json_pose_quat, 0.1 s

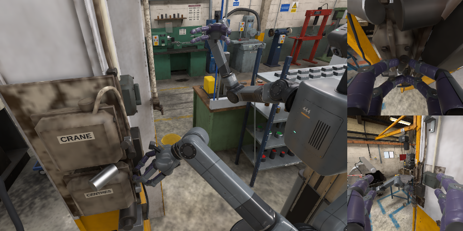R 397 -426 1731, 58 81 -7, 81 -58 0, 151, tips 22 -87 176, 22 87 176, -22 87 176, -22 -87 176. L 792 -38 1313, 76 -17 -63, -20 -98 2, 20, tips 21 16 174, 22 -23 174, -22 -8 171, -22 8 171. Camera 739 450 1863, -14 -84 -52, -98 19 -4
{"right": {"position": [0.397, -0.426, 1.731], "rotation": [0.312, -0.650, -0.335, -0.606], "gripper": 0.151, "thumb": [0.022, -0.087, 0.176], "index": [0.022, 0.087, 0.176], "middle": [-0.022, 0.087, 0.176], "ring": [-0.022, -0.087, 0.176]}, "left": {"position": [0.792, -0.038, 1.313], "rotation": [0.054, 0.899, -0.086, 0.426], "gripper": 0.020, "thumb": [0.021, 0.016, 0.174], "index": [0.022, -0.023, 0.174], "middle": [-0.022, -0.008, 0.171], "ring": [-0.022, 0.008, 0.171]}}

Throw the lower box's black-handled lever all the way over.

{"right": {"position": [0.397, -0.428, 1.730], "rotation": [0.313, -0.650, -0.335, -0.606]}, "left": {"position": [0.789, -0.037, 1.314], "rotation": [0.056, 0.900, -0.088, 0.423], "gripper": 0.024, "thumb": [0.021, 0.019, 0.174], "index": [0.022, -0.025, 0.174], "middle": [-0.022, -0.011, 0.171], "ring": [-0.022, 0.011, 0.171]}}
